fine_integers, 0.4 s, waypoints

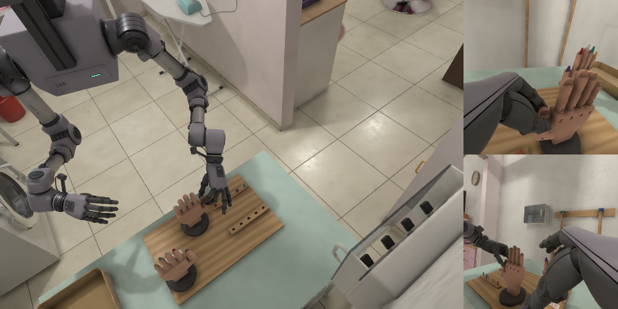R 437 -10 228, -2 79 -61, 67 46 58, 96, tips 15 -12 123, 26 105 124, 5 106 125, -16 106 122, -40 102 103. L 472 295 139, 23 -63 -74, -95 -31 -3, 13, tips 15 -32 127, 22 -60 127, 5 -60 128, -19 -133 108, -44 -122 85. Base. Camera 1011 366 1082, -59 7 -80, 26 96 -11
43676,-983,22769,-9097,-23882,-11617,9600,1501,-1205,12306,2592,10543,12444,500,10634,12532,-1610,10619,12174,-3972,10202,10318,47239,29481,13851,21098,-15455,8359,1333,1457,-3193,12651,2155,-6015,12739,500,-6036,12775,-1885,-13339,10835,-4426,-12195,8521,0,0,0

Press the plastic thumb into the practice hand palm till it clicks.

43547,-1076,22707,-9104,-23877,-11597,9600,1499,-1201,12307,2591,10539,12445,500,10631,12533,-1610,10615,12175,-3972,10200,10320,46701,29339,12386,21129,-15405,8237,0,1627,-6178,11615,2057,-4743,12342,500,-4423,12066,-1900,-13342,10872,-4458,-12238,8503,2,1,-1
